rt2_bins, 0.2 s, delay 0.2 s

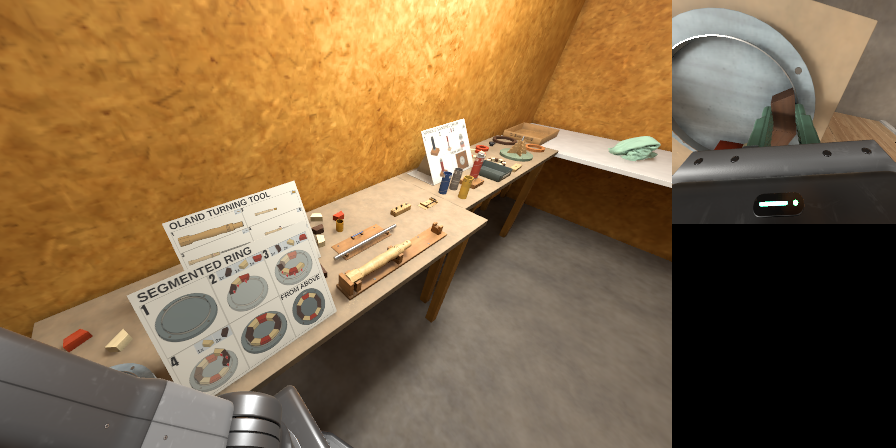R 346 312 45, 0 0 -100, -31 95 0, 27. Base. Camera -101 -51 689, 63 -49 -60, -61 -79 0

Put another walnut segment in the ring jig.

0 128 128 132 128 128 128 153 128 128 128
